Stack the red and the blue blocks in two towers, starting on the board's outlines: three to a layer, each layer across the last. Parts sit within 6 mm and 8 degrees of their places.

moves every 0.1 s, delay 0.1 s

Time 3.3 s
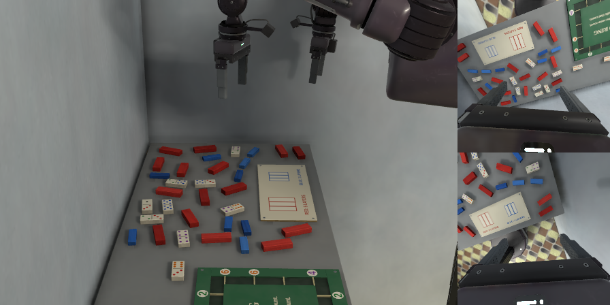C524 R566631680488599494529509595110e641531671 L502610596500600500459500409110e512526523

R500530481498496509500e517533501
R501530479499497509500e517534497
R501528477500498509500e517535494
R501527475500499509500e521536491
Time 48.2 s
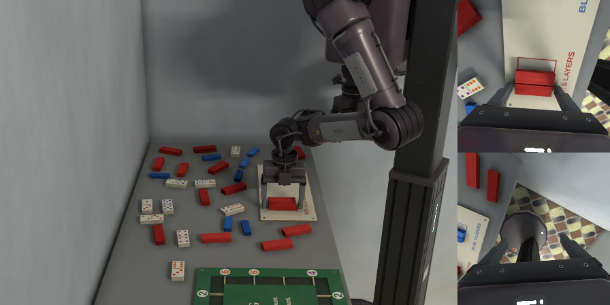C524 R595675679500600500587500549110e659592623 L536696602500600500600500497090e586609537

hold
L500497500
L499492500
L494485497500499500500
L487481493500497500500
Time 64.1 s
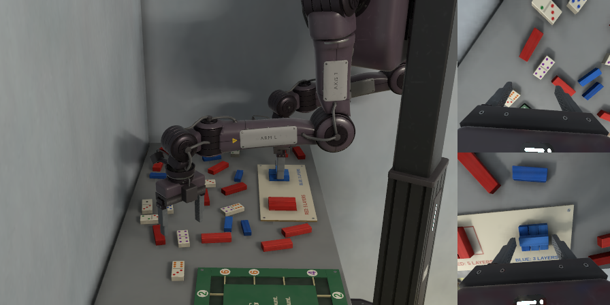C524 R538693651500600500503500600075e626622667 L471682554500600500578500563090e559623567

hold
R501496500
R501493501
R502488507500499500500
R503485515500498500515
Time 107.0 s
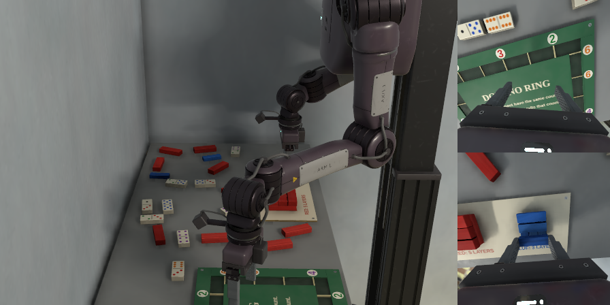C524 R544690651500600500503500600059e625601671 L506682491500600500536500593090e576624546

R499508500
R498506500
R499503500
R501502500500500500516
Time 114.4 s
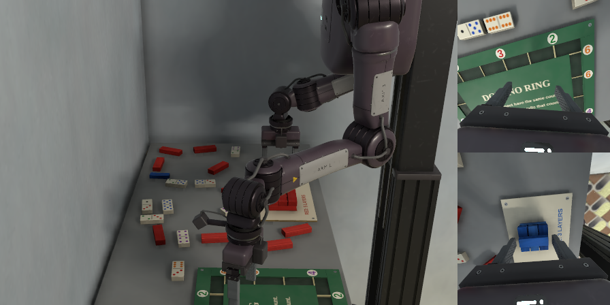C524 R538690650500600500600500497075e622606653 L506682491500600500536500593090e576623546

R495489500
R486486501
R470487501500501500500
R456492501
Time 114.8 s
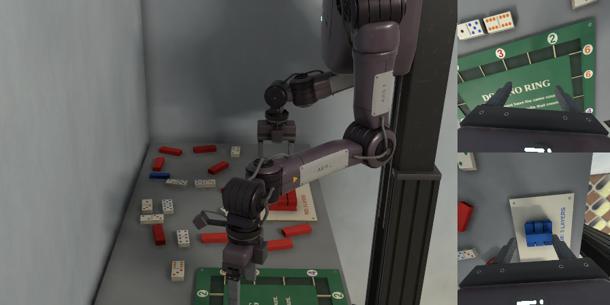C524 R531684651500600500600500496075e617610658 L506682491500600500536500593090e576623546

R445496501
R439498501500501500500
R437499501
R437499501500501501500
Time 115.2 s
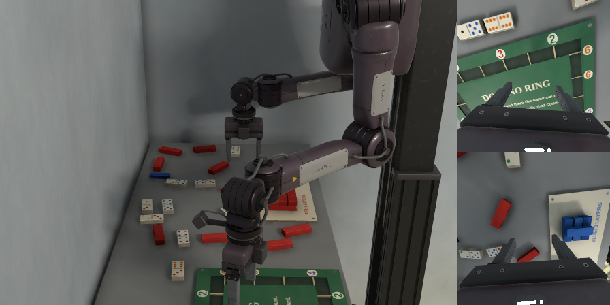C524 R504684651501600501600499495075e592621658 L506682491500600500536500593090e576623546

R437501501500501501500
R437504501499501500500
R436507501499501501500
R437509501500501501500
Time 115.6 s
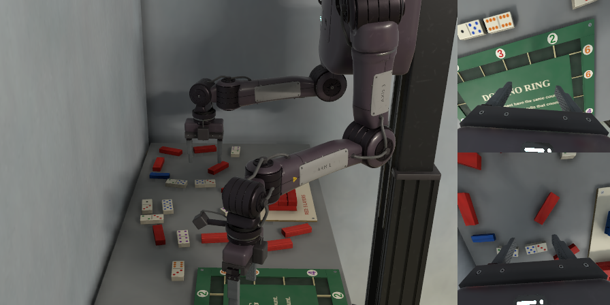C524 R475686652501600500600499493075e564623653 L506682491500600500536500593090e576623546

R440510501
R445509501500501501500
R459507501
R474504501500501501500
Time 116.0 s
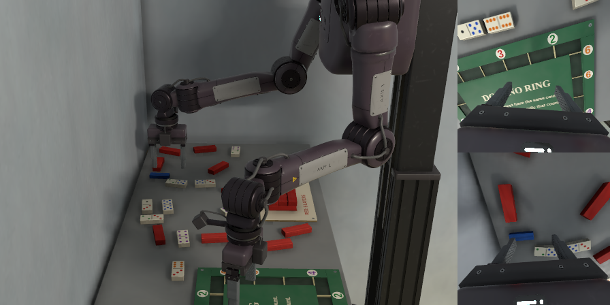C524 R451690653501600500600499492075e538614650 L506682491500600500536500593090e576623546

R488502501
R497500501
hold
R501499501500500501500
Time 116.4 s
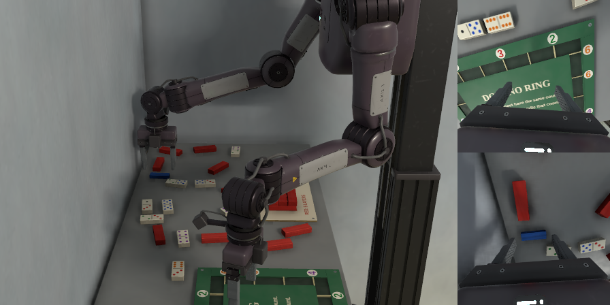C524 R448691653501600500600499491075e534612650 L506682491500600500536500593090e576623546

hold
hold
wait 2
R502499501
hold
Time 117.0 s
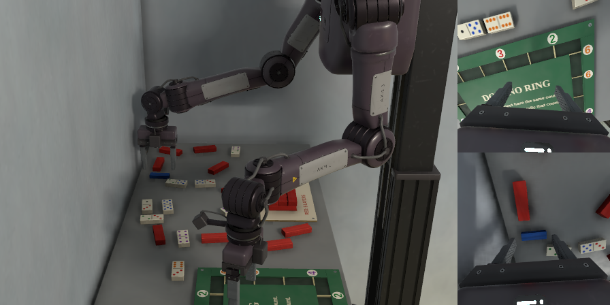C524 R448691653500600500600500491075e535612650 L506682491500600500536500593090e576623546

hold
hold
R501502501
R501506500
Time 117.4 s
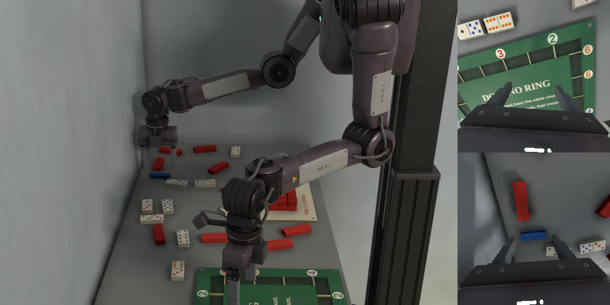C524 R448691653500600500600500491075e535612650 L506682491500600500536500593090e576623546

R501510500500499500500
R502511500
R501510500
R501508500500500500483
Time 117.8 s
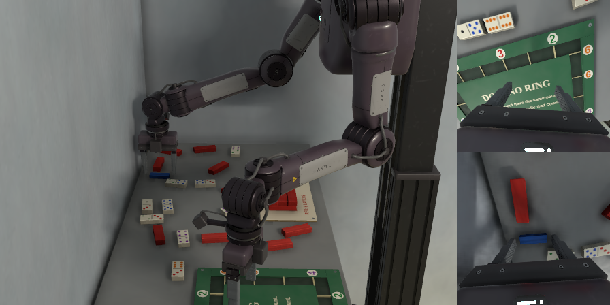C524 R448695653500600500600500492075e533611650 L506682491500600500536500593090e576623546

R502504500
R501501500500500501460
R501500501500500501460
R501499501500500500460
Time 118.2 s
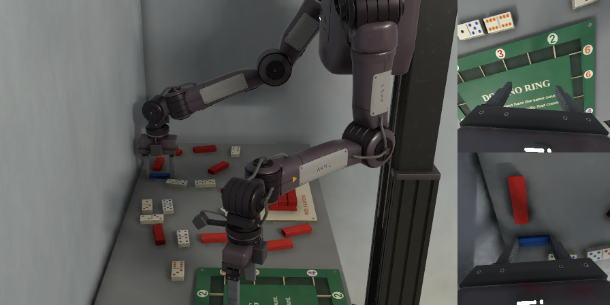C524 R448698653500600500600500492059e532611650 L506682491500600500536500593090e576623546

R501499501500500500490
R501498501500500500490
R502495500500500500490
R503489500
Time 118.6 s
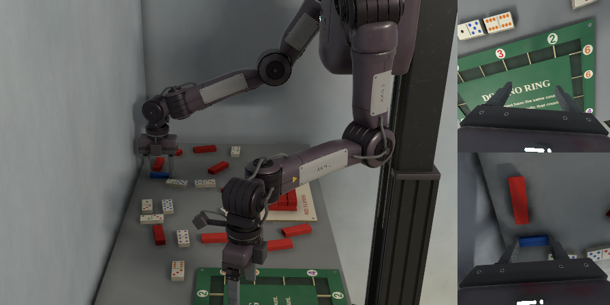C524 R448697653500600500600500492059e533611650 L506682491500600500536500593090e576623546

R507479500
R514473500
R529475499
R543481498
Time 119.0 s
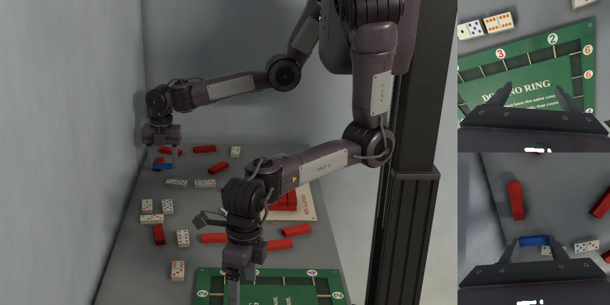C524 R452688652499600500600501492059e539615650 L506682491500600500536500593090e576623546

R554487497500499499500
R559492496
R561497496500499499500
R561499496
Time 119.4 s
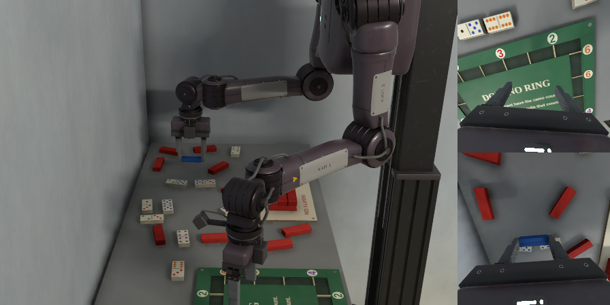C524 R476683650500600500600500493059e561623654 L506682491500600500536500593090e576623546

R561501496500499500500
R561502496500499500500
R561502496
R561502496500499499500
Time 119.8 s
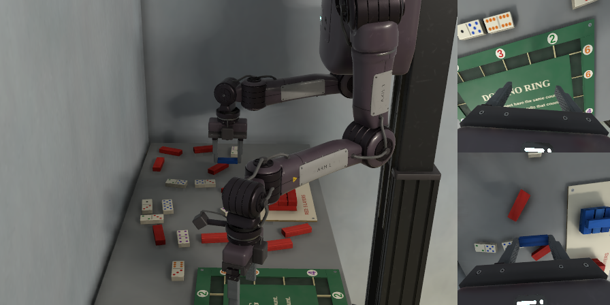C524 R502683648499600500600501495059e587622658 L506682491500600500536500593090e576623546

R560503496e555479509
R557503496500499500500e552475507
R550502497500499500500e542476505
R540502497e531480504
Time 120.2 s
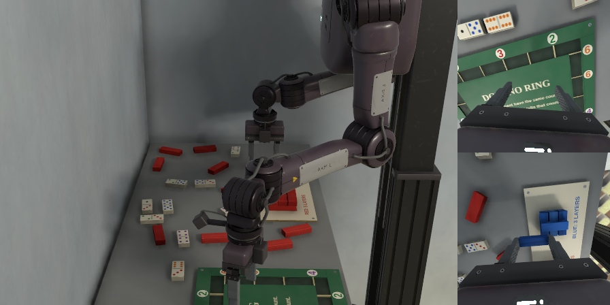C524 R531684645500600500600500496059e616610662 L506682491500600500536500593090e576623546

R525502499
R513501500
R505500500
hold
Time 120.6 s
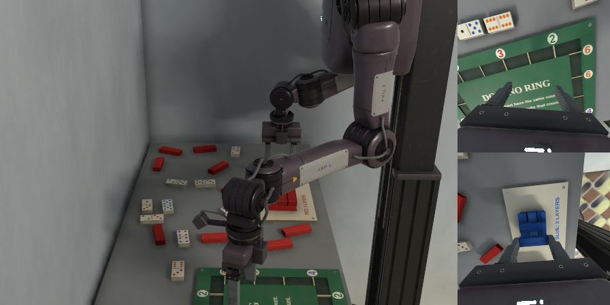C524 R538685644500600500600500496059e621607663 L506682491500600500536500593090e576623546

hold
hold
hold
R501502501
R501506501
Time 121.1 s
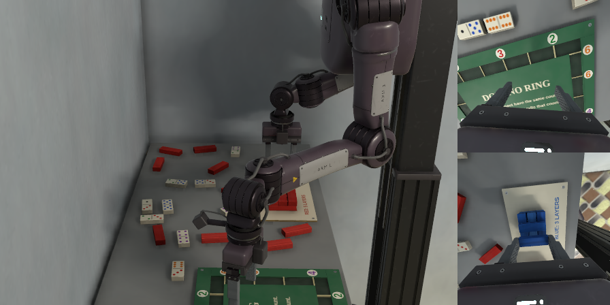C524 R538685645500600500600500497059e621607663 L506682491500600500536500593090e576623546

R501508501
R501509502
R501508502
R501506502
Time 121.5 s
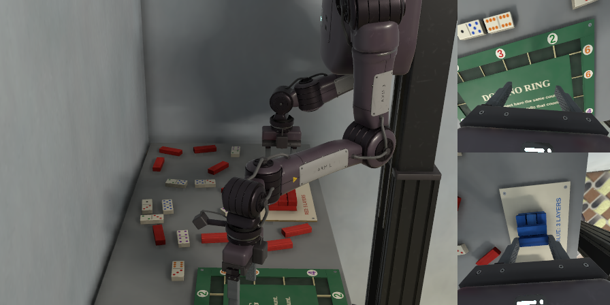C524 R538689645500600500600500496059e621607659 L506682491500600500536500593090e576623546

R501504502500499500500
R501502502500499500516
R500500501
hold
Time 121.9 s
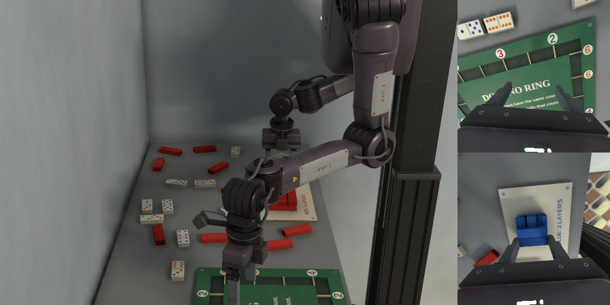C524 R538690645500600500600500497059e621607658 L506682491500600500536500593090e576623546

hold
hold
hold
hold
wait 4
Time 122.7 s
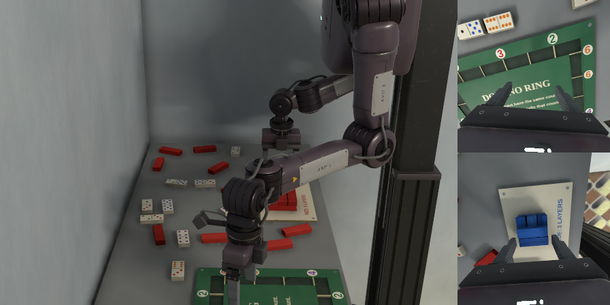C524 R538690645500600500600500497075e621607658 L506682491500600500536500593090e576623546

R501497501
R500493501
R497489504
R492486510500499500515
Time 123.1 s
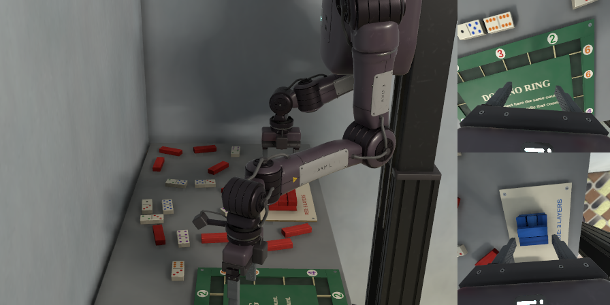C524 R538689646500600500600500497075e621607659 L506682491500600500536500593090e576623546

R482487519500497500500
R472492528499496500500
R465496535499496500500
R461498538500495500500
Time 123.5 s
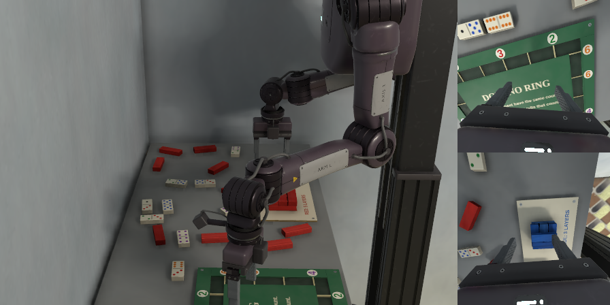C524 R528683656500600500600500502082e613613652 L506682491500600500536500593090e576623546

R460499539501495500500
R460500540501495500500
R460502541500495501500
R460505540500495501500
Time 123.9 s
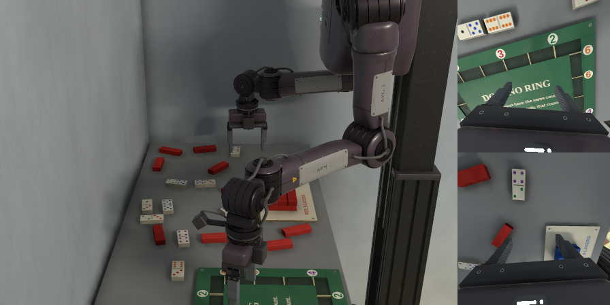C524 R509683674500600500600500510090e593621650 L506682491500600500536500593090e576623546

R460508540500495500500
R460509540501495500500
R462510537501495501500
R466509535500495501500
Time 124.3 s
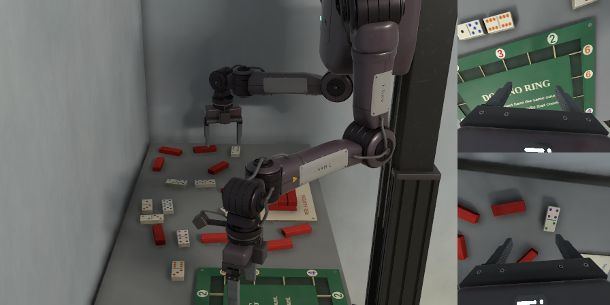C524 R494687689501600500599499517090e576624654 L506682491500600500536500593090e576623546

R475506526500496501500
R483504517
R493502508
R499500502
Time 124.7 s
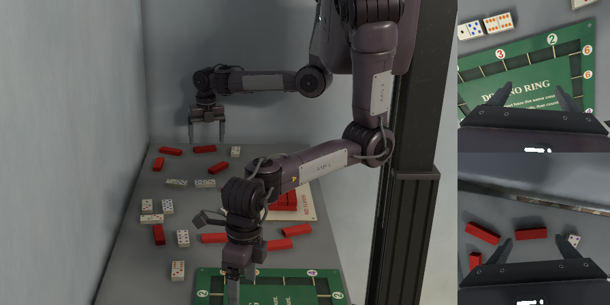C524 R481690701500600500597500522090e561622660 L506682491500600500536500593090e576623546

hold
hold
R500499500
R500499500500499500500
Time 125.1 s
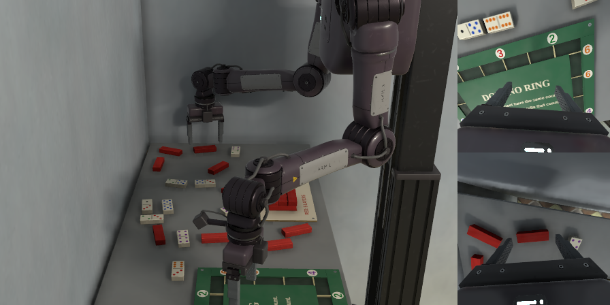C524 R481691702500600500598500522090e561622661 L506682491500600500536500593090e576623546

hold
R501500500500500500500
R501503500
R500506500
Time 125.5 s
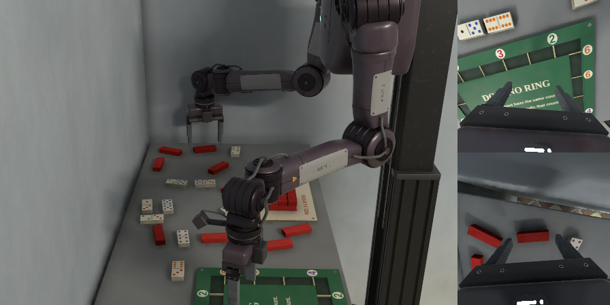C524 R481691702500600500597500523090e560622661 L506682491500600500536500593090e576623546

R500509499
R500511499500499500500
R501510500
R501508500500500500483
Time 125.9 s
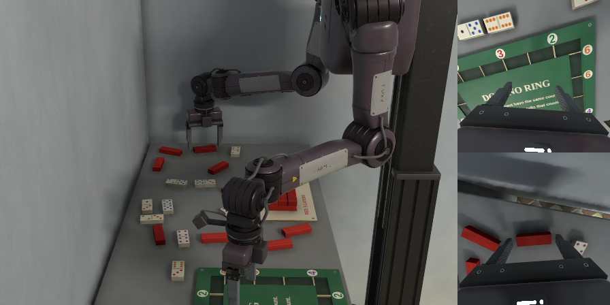C524 R480695702500600500597500523090e560622661 L506682491500600500536500593090e576623546

R501505500
R501502500500500500460
R501500500500500500460
R500499500500500500460
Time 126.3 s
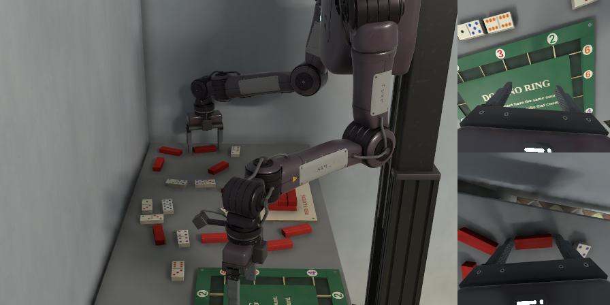C524 R481698702500600500597500523077e559622661 L506682491500600500536500593090e576623546

R500499500500500500460
R501498500500500500490
R501495500500500500490
R502490499500500500490
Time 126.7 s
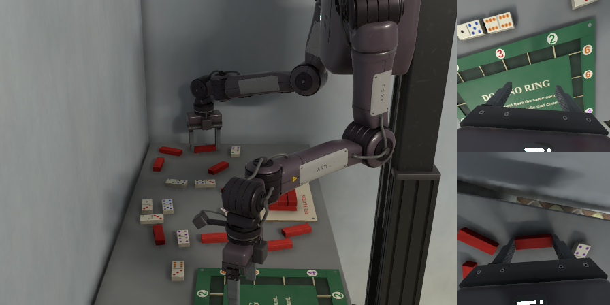C524 R480697702500600500597500523074e559622661 L506682491500600500536500593090e576623546

R505480494
R508474488500501500500
R516477475500502500500
R524482463500503500500
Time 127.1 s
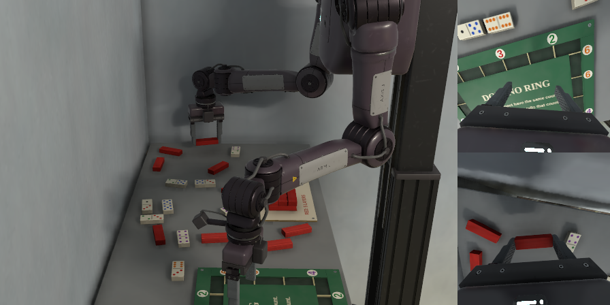C524 R484687696500600500598500522074e566623658 L506682491500600500536500593090e576623546

R530487454500504500500
R533491448500504500500
R534494447500504500500
R534497448499505500500
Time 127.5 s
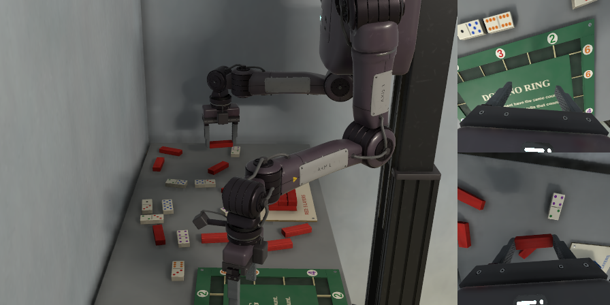C524 R498683673500600501599500516074e586623654 L506682491500600500536500593090e576623546

R533500448499505500500
R533501448500504499500
R533501448500504499500
R533501448499504500500
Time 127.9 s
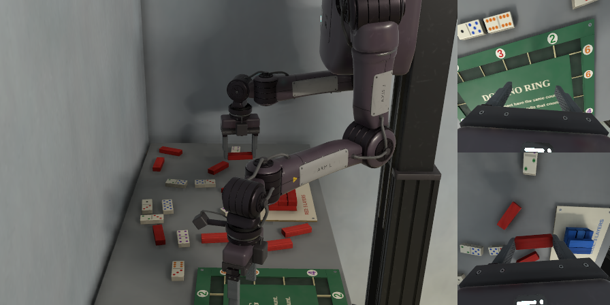C524 R510683653500600501600500509074e597620657 L506682491500600500536500593090e576623546

R533502447499504500500
R533502447499504500500
R533502447499504500500
R532502448499504500500
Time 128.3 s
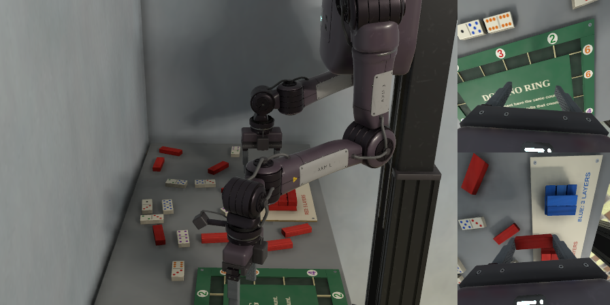C524 R526684626500600500600500502074e600617672 L506682491500600500536500593090e576623546

R528502456500504500500
R523502465500503500500
R515501478
R508500489
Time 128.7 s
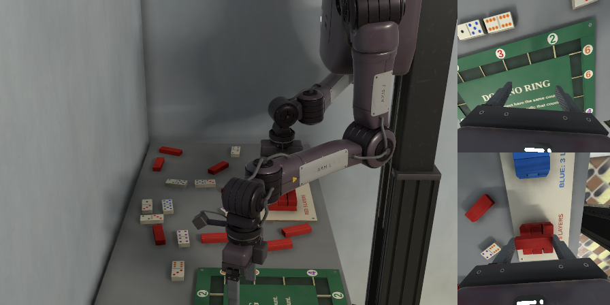C524 R536685610500600501600500497074e590619676 L506682491500600500536500593090e576623546

hold
hold
hold
hold
hold
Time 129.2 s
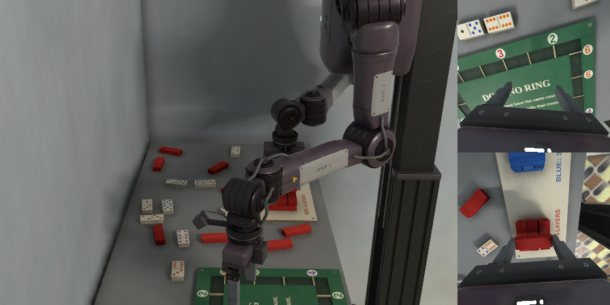C524 R537685609500600500600500498074e590619675 L506682491500600500536500593090e576623546

R500500500
R500500500500501500500
hold
hold
R501502501e505499501
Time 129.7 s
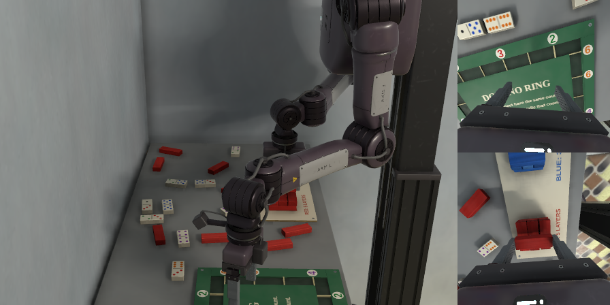C524 R536685609500600500600500497074e590619675 L506682491500600500536500593090e576623546

R501505501
R501507502
R501507501
R501505501
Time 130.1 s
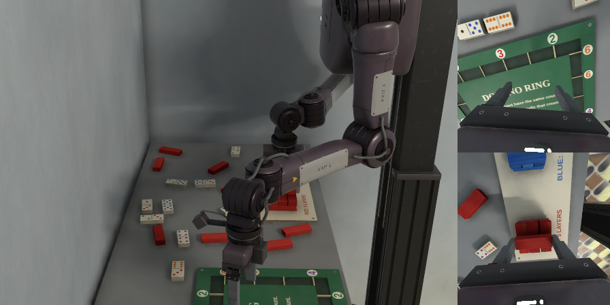C524 R536688609500600500600500497074e592619674 L506682491500600500536500593090e576623546

R500502500500500500516
hold
hold
hold
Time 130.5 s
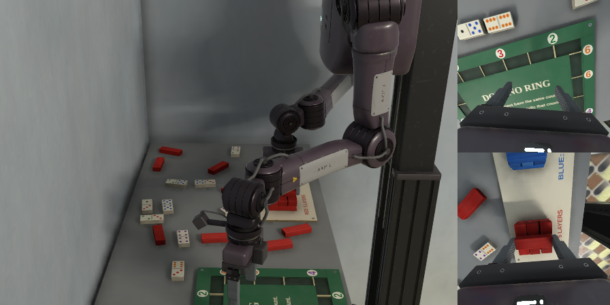C524 R536689609500600500600500497074e593619673 L506682491500600500536500593090e576623546

hold
hold
R501499501
R501496501
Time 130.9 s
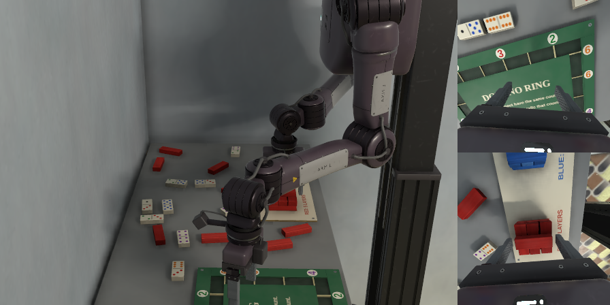C524 R536689609500600500600500497090e593619673 L506682491500600500536500593090e576623546

R500492501499499500500
R496486503499497500500
R491484507500495500500
R480488514500490500500
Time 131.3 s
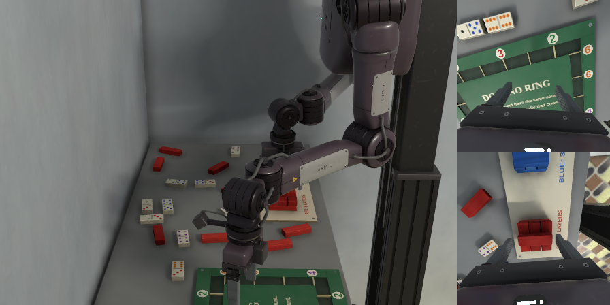C524 R534683610500600500600500501090e591619676 L506682491500600500536500593090e576623546

R469494521500484500500
R462497526500480500500
R458500528500478500500
R458506528500478501500
